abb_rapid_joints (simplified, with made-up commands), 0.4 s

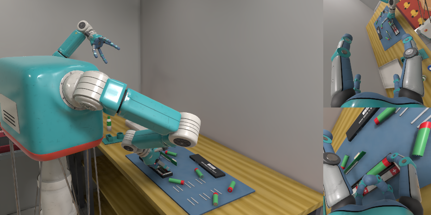R joints 54 43 -98 120 5 -91 -62, 405 -205 44, 70 -16 -69, -68 14 -72, 67, tips 0 -98 106, 37 0 124, 0 -17 79, -36 0 124. L joints 56 64 -5 89 -61 97 -142, 460 297 507, 14 -81 -57, -97 0 -25, 126, tips 0 73 123, 73 0 123, 0 -73 123, -73 0 123. Torso joints 522. Camera -360 -981 619, 67 69 -27, 72 -69 1
T_ROB_R: MoveAbsJ [53.9,42.7,-97.9,119.9,4.9,-90.6,-61.8], v10, fine, tool0;
T_ROB_R: g_MoveTo 67.1;
T_ROB_R: Set_thumb [0.0,-97.5,105.7];
T_ROB_R: Set_index [36.6,0.0,124.0];
T_ROB_R: Set_middle [0.0,-17.0,79.0];
T_ROB_R: Set_ring [-36.4,0.0,124.1];
T_ROB_L: MoveAbsJ [56.4,64.0,-4.6,88.9,-61.1,96.6,-141.9], v10, fine, tool0;
T_ROB_L: g_MoveTo 126.1;
T_ROB_L: Set_thumb [0.0,72.7,123.1];
T_ROB_L: Set_index [72.8,0.0,123.1];
T_ROB_L: Set_middle [0.0,-72.8,123.1];
T_ROB_L: Set_ring [-72.8,0.0,123.1];
Set_torso [521.6];

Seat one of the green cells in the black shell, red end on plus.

T_ROB_R: MoveAbsJ [53.3,42.6,-98.5,118.9,3.6,-89.2,-61.5], v20, fine, tool0;
T_ROB_R: g_MoveTo 66.9;
T_ROB_R: Set_thumb [0.0,-98.0,105.2];
T_ROB_R: Set_index [23.8,0.0,121.0];
T_ROB_R: Set_middle [0.0,-17.0,78.9];
T_ROB_R: Set_ring [-22.7,0.0,121.0];
